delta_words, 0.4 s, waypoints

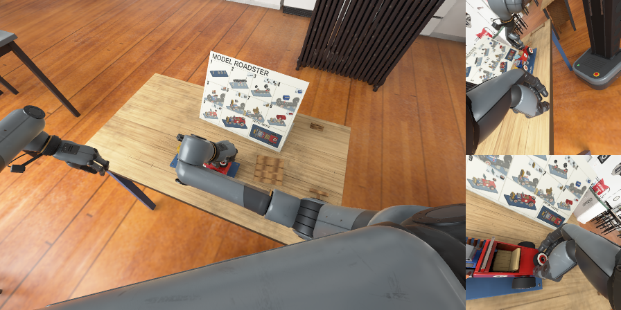R -36 642 381, -1 100 -1, 76 1 65, 32, tips 17 19 124, 25 68 126, 6 68 125, -13 42 56. L -487 632 332, 0 100 -1, -100 -1 -5, 11, tips 17 -41 123, 25 -68 125, 6 -68 125, -14 -43 56. Base. Head -13 58. Camera 735, 0 85 53, 100 0 0

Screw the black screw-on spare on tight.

R left 2 near 1 ccw 29 open 12t500498500i501510499m500508499r500499506 L right 0 close 1t500500500i500501501r500500500 B500500500 E501500
